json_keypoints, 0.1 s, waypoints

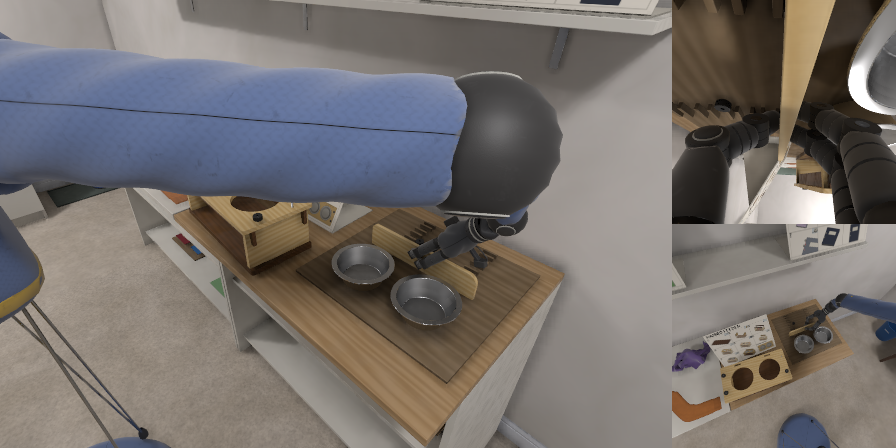R 819 -529 71, 13 66 -74, -98 19 -1, 4, tips 0 -13 176, 15 13 177, -15 13 177. Base. Camera 55 -794 685, 68 48 -56, 57 -82 0
{"arm": {"points": [803.0, -608.1, 160.1, 830.5, -531.4, 71.2, 806.6, -526.8, 71.0], "thumb": [0.0, -13.5, 175.6], "index": [15.2, 13.2, 177.2], "middle": [-15.2, 13.3, 177.5]}, "base": [0.0, 0.0, 0.000]}

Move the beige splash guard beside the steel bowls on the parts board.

{"arm": {"points": [803.2, -608.6, 161.1, 828.6, -531.5, 72.2, 809.0, -527.7, 72.0], "thumb": [0.0, 9.1, 164.0], "index": [15.2, -3.4, 169.5], "middle": [-15.2, -3.5, 169.7]}}
